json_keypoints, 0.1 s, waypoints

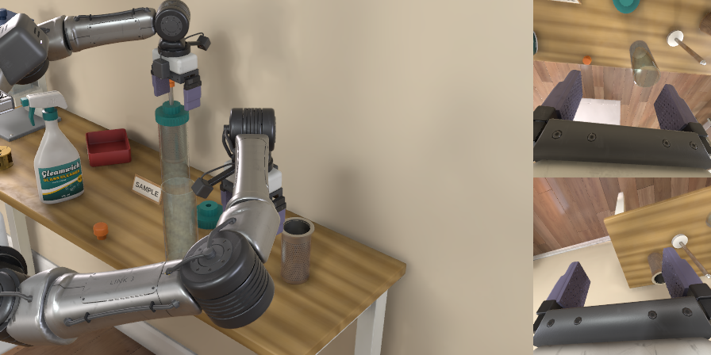R 445 -337 322, 0 0 -100, 0 100 0, 94. L 616 78 366, 0 0 -100, 0 -100 0, 94. Base. Camera -335 -1139 1061, 61 61 -51, 71 -71 1
{"right": {"points": [445.4, -336.5, 441.5, 445.4, -393.5, 321.5, 445.4, -279.5, 321.5]}, "left": {"points": [616.6, 78.3, 486.4, 616.5, 21.3, 366.4, 616.5, 135.3, 366.4]}, "base": [0.0, 0.0, 0.000]}

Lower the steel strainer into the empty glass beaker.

{"right": {"points": [446.3, -337.1, 442.2, 446.3, -394.1, 322.2, 446.3, -280.1, 322.2]}, "left": {"points": [617.3, 77.8, 486.9, 617.3, 20.8, 366.9, 617.3, 134.8, 366.9]}, "base": [4.9, -56.6, -0.038]}
